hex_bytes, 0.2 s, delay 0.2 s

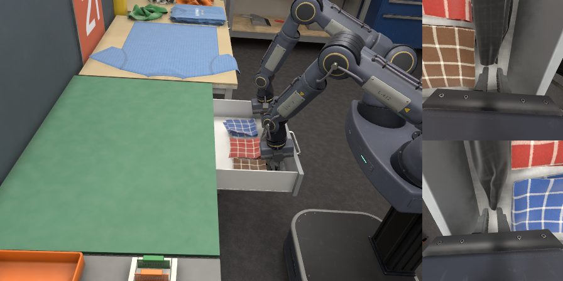R 297 798 1165, 21 98 0, -98 21 1, 16. L 299 800 881, 22 98 -1, 98 -22 -1, 16. Base. Camera 1443, 5 61 79, 100 -7 0

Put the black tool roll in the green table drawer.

7D07EE6A77B97FE802DAE7CA80A6A383F807801DAC800800800
